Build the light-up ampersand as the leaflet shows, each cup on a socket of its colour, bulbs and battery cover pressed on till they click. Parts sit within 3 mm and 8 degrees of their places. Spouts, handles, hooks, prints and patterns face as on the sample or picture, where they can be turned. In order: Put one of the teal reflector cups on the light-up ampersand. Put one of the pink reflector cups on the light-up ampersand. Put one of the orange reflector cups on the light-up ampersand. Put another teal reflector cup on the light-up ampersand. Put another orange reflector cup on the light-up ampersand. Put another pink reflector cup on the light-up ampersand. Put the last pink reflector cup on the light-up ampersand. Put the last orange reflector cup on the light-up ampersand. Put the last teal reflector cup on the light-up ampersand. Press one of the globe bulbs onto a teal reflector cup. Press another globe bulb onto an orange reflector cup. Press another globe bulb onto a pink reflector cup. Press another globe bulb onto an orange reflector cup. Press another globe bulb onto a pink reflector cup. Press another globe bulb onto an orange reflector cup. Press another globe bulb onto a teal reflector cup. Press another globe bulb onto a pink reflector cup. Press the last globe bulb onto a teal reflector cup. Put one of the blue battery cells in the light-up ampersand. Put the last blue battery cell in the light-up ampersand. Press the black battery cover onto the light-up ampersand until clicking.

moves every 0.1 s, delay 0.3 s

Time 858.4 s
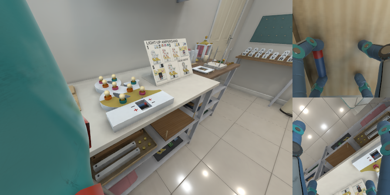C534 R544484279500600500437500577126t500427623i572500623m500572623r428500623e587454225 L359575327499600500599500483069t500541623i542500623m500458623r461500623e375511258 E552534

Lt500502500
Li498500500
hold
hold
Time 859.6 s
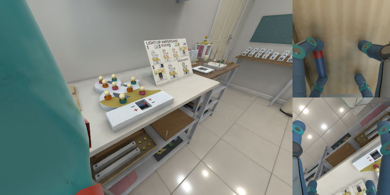C534 R544484279500600500437500577126t500427623i572500623m500572623r428500623e587454225 L359575326499600500599500483070t500541623i542500623m500458623r459500623e375511257 E552534

hold
Lt500506500i503500499m500497500r494500500
Li504500499m500496500
Li505500499m500495500
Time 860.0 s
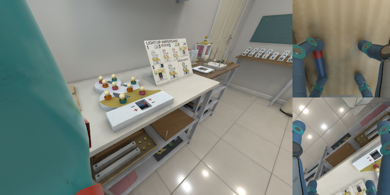C534 R544484279500600500437500577126t500427623i572500623m500572623r428500623e587454225 L360575326499600500599501483070t500541623i542500623m500458623r459500623e375511257 E552534

Li504500500
hold
hold
hold
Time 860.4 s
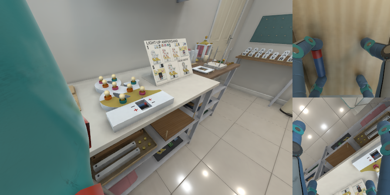C534 R544484279500600500437500577126t500427623i572500623m500572623r428500623e587454225 L360575326499600500599500483079t500547623i546500623m500454623r454500623e375511257 E552534

hold
L500495500
L500488500
L497481503e499498502
L492477510e500503510
L489479514e498501515
L489484515
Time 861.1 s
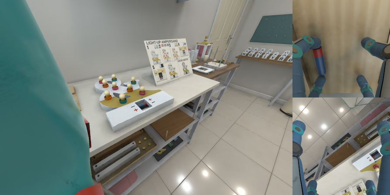C534 R544484279500600500437500577126t500427623i572500623m500572623r428500623e587454225 L360573326499600500599501483081t500547623i547500623m500453623r453500623e374510256 E552534

L492489511
L496495505
L499498501
hold
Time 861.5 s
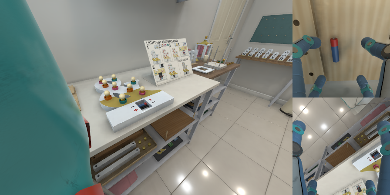C534 R544484279500600500437500577126t500427623i572500623m500572623r428500623e587454225 L356565331500600500599500483081t500547623i547500623m500453623r453500623e373509262 E552534

hold
L500501500500499500500t500491500i491500500m500508500r508500500
L500503500t500488500i488500500m500512500r512500500
L500504500t500488500i488500500m500512500r512500500
L500504500500499500500t500488500i488500500m500512500r512500500
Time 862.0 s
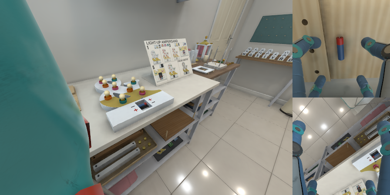C534 R544484279500600500437500577126t500427623i572500623m500572623r428500623e587454225 L355564332500600500599500483081t500547623i547500623m500453623r453500623e373509263 E552534

L500503501t500488500i488500500m500512500r512500500
L500503501t500488500i488500500m500513500r512500500
L500503501t500495500i489500500m500508500r510500500
L500503500500499500500t500495500i495500500m500506500r506500500
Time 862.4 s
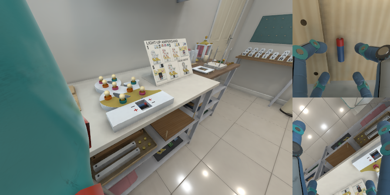C534 R544484279500600500437500577126t500427623i572500623m500572623r428500623e587454225 L355566332500600499599500484056t500534623i535500623m500465623r465500623e373509263 E552534

L500503500t500499500i499500500m500502500r502500500
L500504500500499500500t500494498i495500497m500508497r506500497
L500504500t500499500i498500500m500502500r502500500
L500503500500499500500t500496499i493500498m500507498r507500498
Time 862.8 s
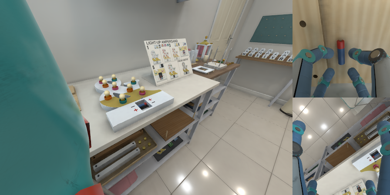C534 R544484279500600500437500577126t500427623i572500623m500572623r428500623e587454225 L355568333500600499599500485035t500524623i523500623m500476624r477500623e373510264 E552534

L500503500t500493497i489500496m500511495r511500495
L500503500t500501501i501500501m500499501r499500501
L500503500500499500500t500503501r495500502
L500503500
